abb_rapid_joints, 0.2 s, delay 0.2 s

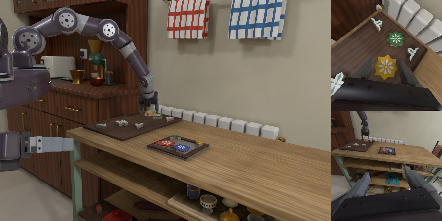R joints 84 71 -7 127 -125 -68 154, 247 -330 910, 70 66 -26, 71 -64 28, 94. L joints 11 58 28 60 113 -35 121, 568 403 825, 18 57 -81, 96 -28 1, 69. Torso joints 728. Base. Camera 385 -893 1120, 20 96 -22, 98 -19 4
T_ROB_R: MoveAbsJ [84.1,70.6,-6.6,126.9,-124.7,-68.4,153.9], vmax, fine, tool0;
T_ROB_R: g_MoveTo 94.0;
T_ROB_L: MoveAbsJ [10.8,58.2,27.8,59.9,112.9,-34.5,120.8], vmax, fine, tool0;
T_ROB_L: g_MoveTo 69.4;
Set_torso [727.6];
Set_base [0.0,0.0,0.0];

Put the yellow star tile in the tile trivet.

T_ROB_L: MoveAbsJ [10.8,55.7,27.4,61.9,114.2,-35.0,119.1], vmax, fine, tool0;
T_ROB_L: g_MoveTo 58.4;
